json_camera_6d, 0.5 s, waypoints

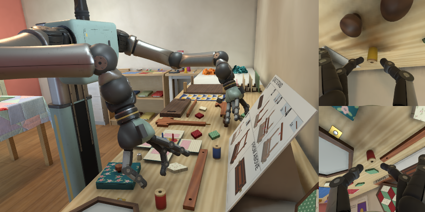R -17 173 537, 39 92 1, 81 -34 48, 41, tips 0 -30 144, 23 102 129, 0 29 146, -23 102 129. L 386 51 978, 36 92 -16, 75 -19 63, 39, tips 0 30 145, 23 -101 131, 0 -27 147, -23 -101 131. Camera 397, -6 -96 -28
{"right": {"position": [-0.017, 0.173, 0.537], "rotation": [-0.441, 0.176, 0.880, 0.810, -0.343, 0.475], "gripper": 0.041, "thumb": [0.000, -0.030, 0.144], "index": [0.023, 0.102, 0.129], "middle": [0.000, 0.029, 0.146], "ring": [-0.023, 0.102, 0.129]}, "left": {"position": [0.386, 0.051, 0.978], "rotation": [-0.551, 0.345, 0.760, 0.754, -0.185, 0.630], "gripper": 0.039, "thumb": [0.000, 0.030, 0.145], "index": [0.023, -0.101, 0.131], "middle": [0.000, -0.027, 0.147], "ring": [-0.023, -0.101, 0.131]}}

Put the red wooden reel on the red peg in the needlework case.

{"right": {"position": [-0.017, 0.173, 0.537], "rotation": [-0.441, 0.176, 0.880, 0.810, -0.343, 0.475], "gripper": 0.041, "thumb": [0.000, -0.030, 0.144], "index": [0.023, 0.103, 0.129], "middle": [0.000, 0.028, 0.147], "ring": [-0.023, 0.103, 0.129]}, "left": {"position": [0.389, 0.060, 0.977], "rotation": [-0.550, 0.347, 0.760, 0.754, -0.186, 0.630], "gripper": 0.021, "thumb": [0.000, 0.020, 0.145], "index": [0.023, -0.103, 0.129], "middle": [0.000, -0.018, 0.147], "ring": [-0.023, -0.103, 0.129]}}
